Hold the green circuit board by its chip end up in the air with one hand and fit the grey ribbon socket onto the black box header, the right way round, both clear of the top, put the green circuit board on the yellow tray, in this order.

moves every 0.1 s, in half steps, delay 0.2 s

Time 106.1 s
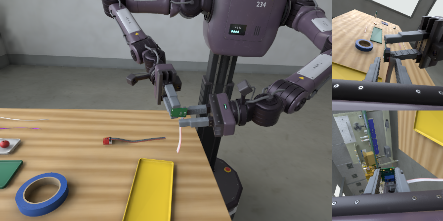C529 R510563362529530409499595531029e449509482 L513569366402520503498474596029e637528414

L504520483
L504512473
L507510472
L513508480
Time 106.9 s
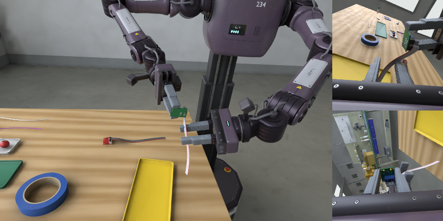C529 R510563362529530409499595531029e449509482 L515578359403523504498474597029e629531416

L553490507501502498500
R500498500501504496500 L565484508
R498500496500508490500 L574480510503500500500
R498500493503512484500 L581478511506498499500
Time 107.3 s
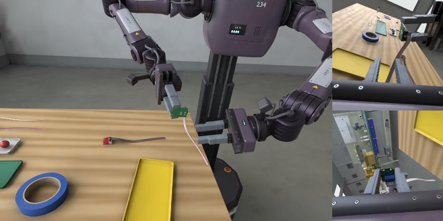C529 R510563362529530409499595531029e449509482 L526577360403524505498474596029e640529415

R498500490503516480500 L577478513506498499500
R494500488504520475500 L562480512504500498500
R491500485504522473500 L542488508
R491502485504522473500 L522492505503500500500
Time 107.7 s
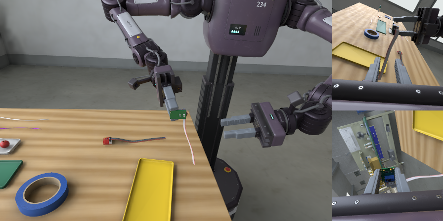C529 R509564360523529407516593533029e450513481 L543572362403525504496471595029e657525416

R493502484504522473500 L509496505
R494502485504522473500
R496502486507522472500
R494502488507522472500
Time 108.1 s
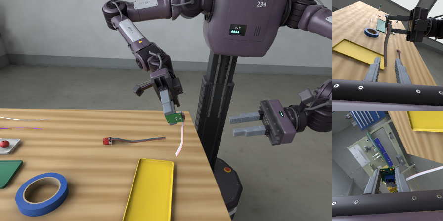C529 R507565356515528405538587531029e451520480 L547571363403525504496469595029e662523418

R494502488504522473500
R494504488504522473500
R493504487504524473500
R493502487506524474500
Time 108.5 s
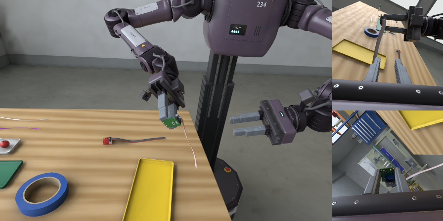C529 R505566352503530405563573525029e453528478 L547571363403525504496469595029e662523418

R494502488506522474500
R494504488504522473500
R494504488504522473500
R494504488505522471500
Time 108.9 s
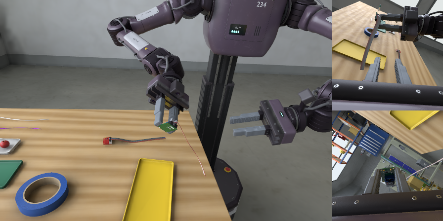C529 R504567349494534406579559516029e456535475 L547571363403525504496469595029e662523418

R496502486505522471500
R496504486504522473500
R494504488506522474500
R496504489506522474500
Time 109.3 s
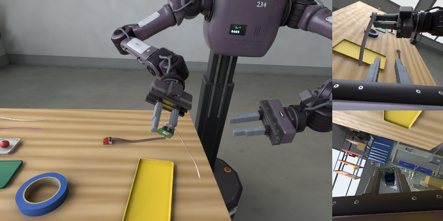C529 R502568345486540410593537502029e460543472 L547571363403525504496469595029e662523418

R496504489504522473500
R496504489504522473500
R496504489507522472500
R496504489505522471500
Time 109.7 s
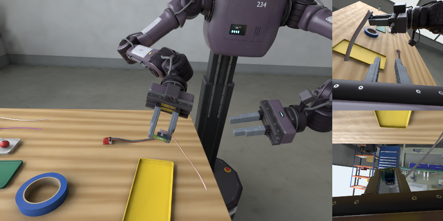C529 R500570342480547414598516486029e467552469 L547571363403525504496469595029e662523418

R498504490503520477500
R499500494502510488500
hold
R502498504500500500500
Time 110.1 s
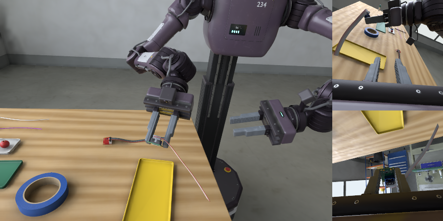C529 R499571340477554419596500472029e477560465 L547571363403525504496469595029e662523418

hold
R502498501500502497500
R498502496503510487500
R498504490504520475500
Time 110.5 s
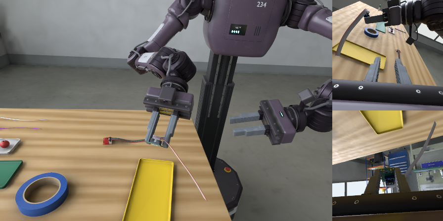C529 R499571339477555420596498471029e477561465 L547571363403525504496469595029e662523418

R497504488504522473500
R497506488506522474500
R498512496509520476500
R499522507512518479500
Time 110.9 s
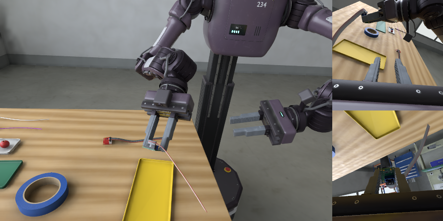C529 R498573337477562425589482458029e486565461 L547571363403525504496469595029e662523418

R501540521519514482500
R504556534524508486500
R505568545530504491500
R504576552535502492500
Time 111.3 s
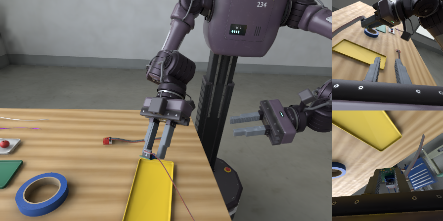C529 R498580339479574436580475445029e497570458 L547571363403525504496469595029e662523418

R504578552535500492500
R505578548533500493500
R504572539531500497500
R502564532527500496500
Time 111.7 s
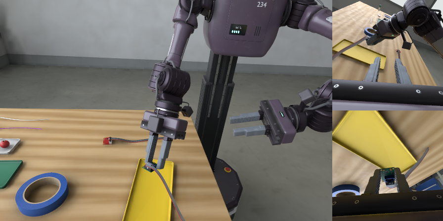C529 R499597349483589457578485439029e508574459 L547571363403525504496469595029e662523418

R503554525519500495500
R502540520512500497500
R502526517
R503514512503500500500
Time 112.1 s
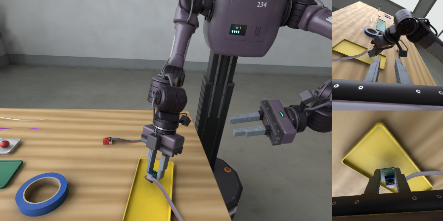C529 R499610355486595473577493437029e512575458 L547571363403525504496469595029e662523418

R501506508
hold
R500500503
hold
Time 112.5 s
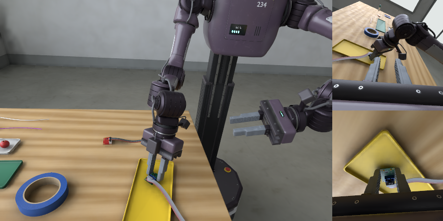C529 R499615358487596476577495437029e512575459 L547571363403525504496469595029e662523418

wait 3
R500496503499500502511
hold
R502498501
hold
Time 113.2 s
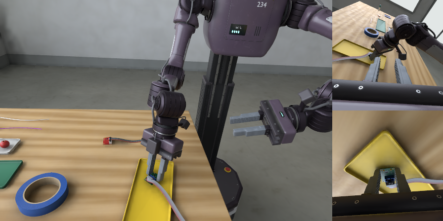C529 R499615358486596476577495437029e511575459 L547571363403525504496469595029e662523418

hold
hold
R500496503500500500507
R502492504
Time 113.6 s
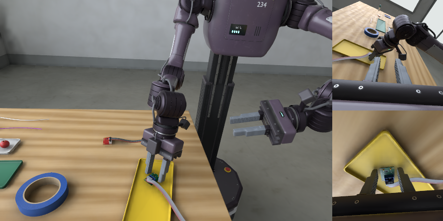C529 R499615358486596476577495437040e511575459 L547571363403525504496469595029e662523418

R503486502
R502478504
R502464504
R505448507
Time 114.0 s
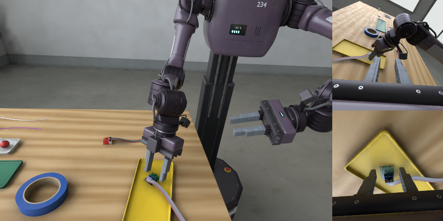C529 R499613358486596476577495437047e512575459 L547571363403525504496469595029e662523418

R507436511
R507434513
R507440513
R505456509
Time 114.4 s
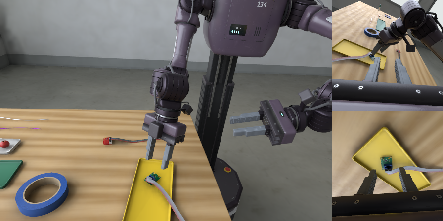C529 R500601359486596475577495437047e516575458 L547571363403525504496469595029e662523418

R503472505
R502486504
hold
hold
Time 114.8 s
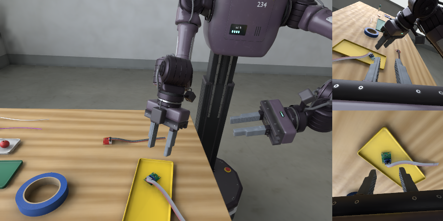C529 R501593361486596475577495437047e519575456 L547571363403525504496469595029e662523418

hold
hold
hold
hold
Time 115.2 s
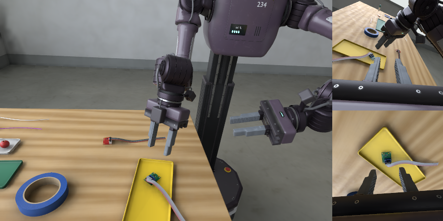C529 R501593361486596476577495437047e519575456 L547571363403525504496469595029e662523418

hold
hold
hold
hold
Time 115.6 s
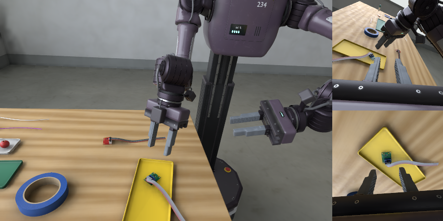C529 R501593361486596476577495437047e519575456 L547571363403525504496469595029e662523418

done
